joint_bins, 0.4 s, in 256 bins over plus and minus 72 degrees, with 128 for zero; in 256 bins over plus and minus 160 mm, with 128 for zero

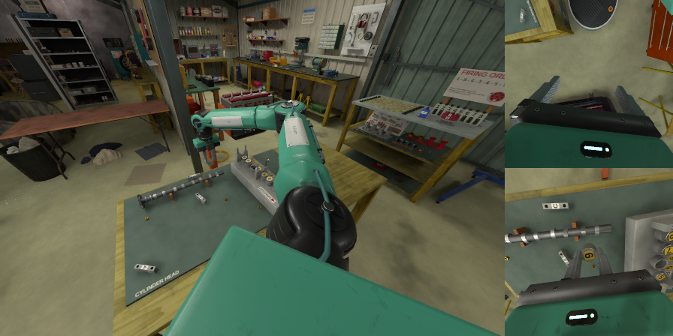R joints 104 74 -113 81 -85 80 36, 566 -616 174, 1 0 -100, -50 -86 0, 29. L joints 160 55 -116 110 -43 110 -91, 377 296 574, -1 0 -100, -57 82 1, 110. Torso joints 720. Base. Head -66 38. Camera 90 -80 663, 32 -71 -62, -91 -41 0

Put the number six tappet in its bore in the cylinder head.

134 150 130 139 121 136 119 0 128 128 128 128 128 128 128 255 129 128 128 128 128 128
